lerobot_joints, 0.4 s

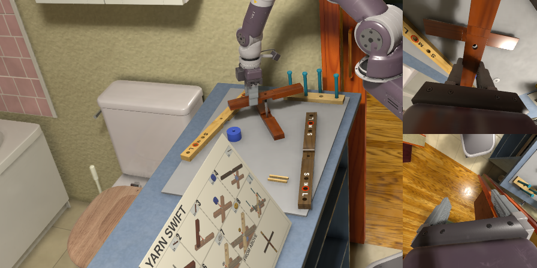R joints -9 0 14 129 0 37 10, 318 -145 311, 0 0 -100, 0 100 0, 94. L joints 31 43 32 77 -9 26 62, 431 427 105, 1 8 -100, -100 9 0, 33. Torso joints 862. Base. Camera -1062 898 1078, 81 -15 -57, -29 -94 -16
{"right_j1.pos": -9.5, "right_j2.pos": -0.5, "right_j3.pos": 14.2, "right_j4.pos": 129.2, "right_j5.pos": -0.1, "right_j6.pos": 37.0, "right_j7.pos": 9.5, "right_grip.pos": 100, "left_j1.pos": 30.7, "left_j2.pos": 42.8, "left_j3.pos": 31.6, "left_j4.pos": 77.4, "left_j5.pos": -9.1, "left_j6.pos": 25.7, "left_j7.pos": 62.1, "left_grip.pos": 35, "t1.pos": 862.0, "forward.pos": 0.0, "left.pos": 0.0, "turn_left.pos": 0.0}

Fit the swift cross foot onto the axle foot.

{"right_j1.pos": -9.5, "right_j2.pos": -0.5, "right_j3.pos": 14.2, "right_j4.pos": 129.3, "right_j5.pos": -0.1, "right_j6.pos": 37.0, "right_j7.pos": 9.5, "right_grip.pos": 100, "left_j1.pos": 31.0, "left_j2.pos": 45.2, "left_j3.pos": 31.8, "left_j4.pos": 75.7, "left_j5.pos": -9.2, "left_j6.pos": 24.6, "left_j7.pos": 62.0, "left_grip.pos": 1, "t1.pos": 862.0, "forward.pos": 0.1, "left.pos": 0.0, "turn_left.pos": 0.0}
